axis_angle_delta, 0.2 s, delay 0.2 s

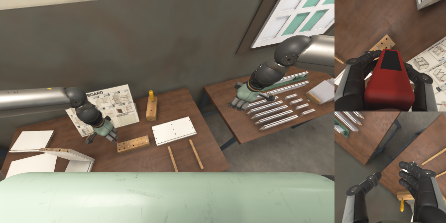R 504 -351 362, 24 -8 -97, -86 43 -25, 40, tips 0 -30 145, 23 28 146, 0 28 146, -23 27 146. L 381 317 202, -2 -2 -100, 47 88 -2, 35, tips 0 25 144, 23 -26 146, 0 -27 147, -23 12 137. Base. Head 0 57. Camera 126 1 853, 54 0 -84, 0 -100 0

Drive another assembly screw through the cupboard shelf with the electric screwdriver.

right position: -0.1 -0.1 0.1; rotation: 0.77 -0.63 -0.10 0.1; gripper: 4.0; thumb: 0.0 0.0 0.0; index: 0.0 0.1 0.0; middle: 0.0 0.0 0.0; ring: 0.0 0.0 0.0
left position: -0.1 -0.2 3.2; rotation: 0.17 -0.93 -0.34 0.1; gripper: 2.0; thumb: 0.0 -3.7 -1.9; index: 0.0 2.7 -1.0; middle: 0.0 3.0 -1.1; ring: 0.0 0.0 0.0
base: 0.0 0.0 0.0
